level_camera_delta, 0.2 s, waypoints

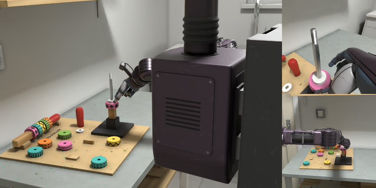R -103 399 1274, -63 77 -2, 0 3 100, 37, tips 13 7 105, 13 77 105, 5 36 59, -9 34 52, -18 33 47. Base. Camera 541, -1 29 96, 100 2 0

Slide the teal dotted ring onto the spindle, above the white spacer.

R528488482500490500505t500496500i500500500m500500502r500500501l500500500 B500500500
